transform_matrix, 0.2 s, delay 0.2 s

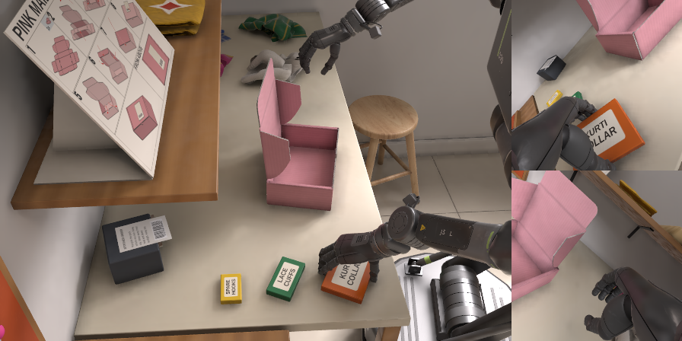R 483 -258 973, 25 8 -97, 92 30 26, 34, tips 15 22 124, 21 71 125, 4 72 125, -12 73 122, -27 74 109. L 364 316 816, 0 0 -100, -96 27 0, 89, tips 15 4 124, 21 -99 125, 4 -101 125, -13 -101 122, -28 -102 104. Base. Camera 441 1062 1750, 13 -74 -66, -99 -15 -2
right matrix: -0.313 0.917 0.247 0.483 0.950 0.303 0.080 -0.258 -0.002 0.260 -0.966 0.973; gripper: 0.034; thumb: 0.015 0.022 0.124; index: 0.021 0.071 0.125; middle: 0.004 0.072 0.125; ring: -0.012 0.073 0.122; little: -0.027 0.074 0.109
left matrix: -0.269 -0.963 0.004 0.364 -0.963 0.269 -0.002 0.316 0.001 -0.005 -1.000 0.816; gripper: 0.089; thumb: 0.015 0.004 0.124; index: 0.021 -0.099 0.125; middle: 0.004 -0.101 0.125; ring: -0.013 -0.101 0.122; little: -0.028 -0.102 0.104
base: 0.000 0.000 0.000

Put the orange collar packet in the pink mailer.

right matrix: -0.313 0.917 0.247 0.482 0.950 0.302 0.080 -0.258 -0.002 0.260 -0.966 0.973; thumb: 0.015 0.022 0.125; ring: -0.012 0.072 0.122
left matrix: -0.269 -0.963 0.005 0.364 -0.963 0.269 -0.002 0.316 0.001 -0.005 -1.000 0.817; gripper: 0.075; thumb: 0.015 0.000 0.125; index: 0.021 -0.098 0.126; middle: 0.004 -0.100 0.125; ring: -0.013 -0.095 0.122; little: -0.028 -0.096 0.107
